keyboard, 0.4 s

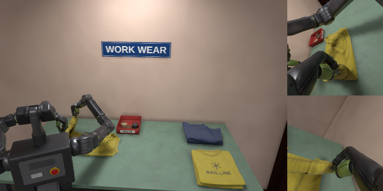R -566 810 1543, -16 99 2, -86 -15 48, 0, tips 15 36 124, 21 50 125, 6 49 125, -13 47 122, -28 49 109. L -596 816 1319, -17 99 1, -93 -16 -33, 0, tips 15 -41 125, 22 -57 125, 4 -55 125, -13 -51 121, -28 -53 110. Base. Camera 994, 0 37 93, 100 0 0

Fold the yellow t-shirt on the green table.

R> d2 L> d2 w1 x1 B -55 -92 0.1
